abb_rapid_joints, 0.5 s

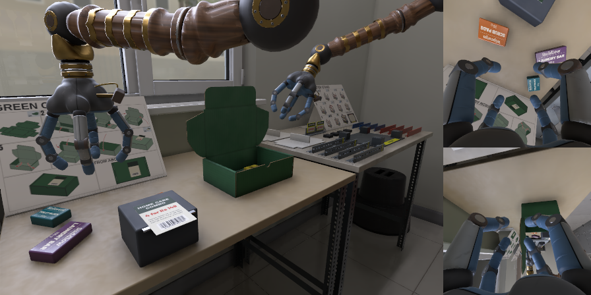R joints 62 65 -114 89 99 -43 -108, 661 -200 951, 12 61 -78, -60 68 43, 53, tips 0 -36 179, 37 0 179, 0 36 179, -36 0 179. L joints 8 25 24 75 -10 -99 -48, 663 493 902, 0 -1 -100, -96 29 0, 99, tips 0 59 179, 59 0 178, 0 -59 179, -59 0 179. Torso joints 578. Base. Camera 57 583 1067, 76 -59 -26, -62 -79 -1
T_ROB_R: MoveAbsJ [61.6,64.7,-114.0,88.8,99.2,-42.7,-108.3], vmax, fine, tool0;
T_ROB_R: g_MoveTo 53.3;
T_ROB_R: Set_thumb [0.0,-36.4,178.8];
T_ROB_R: Set_index [36.7,0.3,179.2];
T_ROB_R: Set_middle [0.3,36.5,178.7];
T_ROB_R: Set_ring [-36.1,-0.4,179.0];
T_ROB_L: MoveAbsJ [7.8,25.1,23.9,75.3,-9.5,-98.6,-47.8], vmax, fine, tool0;
T_ROB_L: g_MoveTo 99.0;
T_ROB_L: Set_thumb [0.0,59.4,178.6];
T_ROB_L: Set_index [59.5,0.1,178.4];
T_ROB_L: Set_middle [0.1,-59.1,178.6];
T_ROB_L: Set_ring [-58.9,0.4,178.5];
Set_torso [577.8];
Set_base [0.0,0.0,0.0];

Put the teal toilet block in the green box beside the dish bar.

T_ROB_R: MoveAbsJ [61.7,64.7,-114.0,88.9,99.2,-42.7,-108.4], vmax, fine, tool0;
T_ROB_R: g_MoveTo 52.9;
T_ROB_R: Set_thumb [0.0,-36.5,178.8];
T_ROB_R: Set_index [36.3,0.3,179.2];
T_ROB_R: Set_middle [0.3,36.6,178.6];
T_ROB_R: Set_ring [-36.2,-0.4,179.0];
T_ROB_L: MoveAbsJ [16.9,36.1,24.7,58.7,-14.0,-91.9,-46.2], vmax, fine, tool0;
T_ROB_L: g_MoveTo 99.2;
T_ROB_L: Set_thumb [0.0,59.9,178.8];
T_ROB_L: Set_index [59.5,0.2,178.4];
T_ROB_L: Set_middle [0.1,-59.0,178.6];
T_ROB_L: Set_ring [-58.3,0.3,178.1];
Set_base [0.0,-0.1,0.0];
